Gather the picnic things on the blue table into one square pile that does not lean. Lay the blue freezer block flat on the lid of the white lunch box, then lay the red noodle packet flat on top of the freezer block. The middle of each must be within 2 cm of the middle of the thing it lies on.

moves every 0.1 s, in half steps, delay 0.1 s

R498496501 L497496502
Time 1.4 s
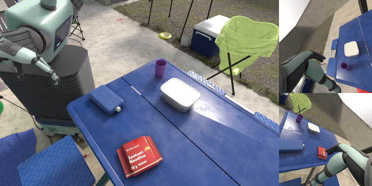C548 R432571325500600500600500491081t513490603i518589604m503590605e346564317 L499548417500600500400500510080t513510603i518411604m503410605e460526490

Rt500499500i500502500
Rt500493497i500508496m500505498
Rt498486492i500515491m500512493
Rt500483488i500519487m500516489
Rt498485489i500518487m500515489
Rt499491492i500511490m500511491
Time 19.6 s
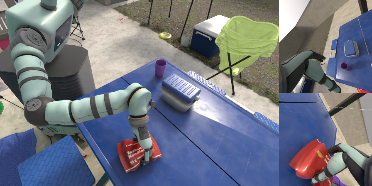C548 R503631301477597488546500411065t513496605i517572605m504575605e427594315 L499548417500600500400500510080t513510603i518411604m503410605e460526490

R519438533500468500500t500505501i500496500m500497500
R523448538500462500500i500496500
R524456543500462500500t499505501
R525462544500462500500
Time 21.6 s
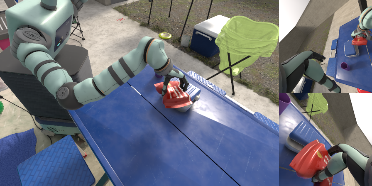C548 R536607349508596475595500533061t513497605i517570605m504573606e446592329 L499548417500600500400500510080t513510603i518411604m503410605e460526490

R531498552502462499500
R531500552502462499500
R531500552500464500500
R532506554499470498500
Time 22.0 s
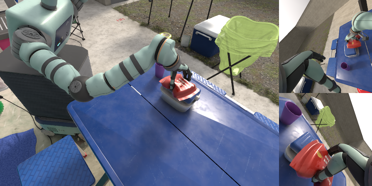C548 R543607360515597479581500558061t513497605i517570605m504573606e453592337 L499548417500600500400500510080t513510603i518411604m503410605e460526490

R531512552499480498500
R520516538500488500500
R510518523
R502516509
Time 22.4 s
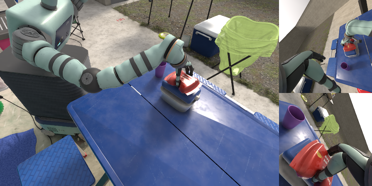C548 R550611369517597481572500569061t513498605i517570605m504573606e459592347 L499548418500600500400500510080t513510603i518411604m503410605e460526490

R498514504
R497510502
R496506501
R496500501499500498500
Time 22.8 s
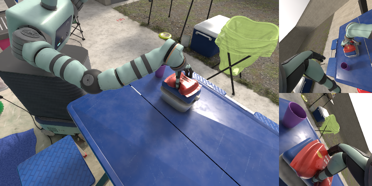C548 R550615370518597481572500569061t513498605i517570605m504573606e459594348 L499548417500600500400500510080t513510603i518411604m503410605e460526490

hold
hold
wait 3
Rt500500499i501502500m500503499
Rt500486495i501520496m500519495
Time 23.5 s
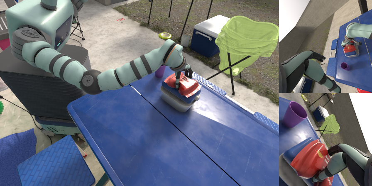C548 R550615370518596481572500569061t513498605i517570605m504573606e459594347 L499548417500600500400500510080t513510603i518411604m503410605e460526490

Rt498476488i501536488m500530491
Rt498475485i500536484m500531488
Rt499482487i500524487m500521490
Rt501492492m500512492
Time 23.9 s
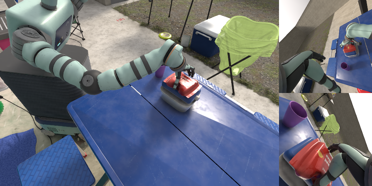C548 R550615370518596481572500569081t511474594i518604594m504603596e458594347 L499548417500600500400500510080t513510603i518411604m503410605e460526490

hold
Rt501499499
R497488502
R497474502
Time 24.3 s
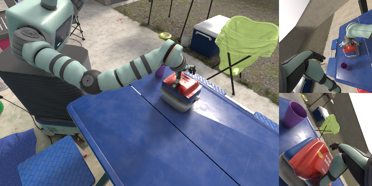C548 R550615370518596481572500569081t513469589i518610590m504611591e458594347 L499548417500600500400500510080t513510603i518411604m503410605e460526490

R494458502
R488440502
R471430502
R448428505
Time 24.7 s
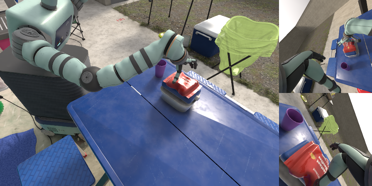C548 R548605370518596481572500569081t513469589i518610590m504611590e459590347 L499548417500600500400500510080t513510603i518411604m503410605e460526490

R429434508
R419444508
R419460508
R428474506
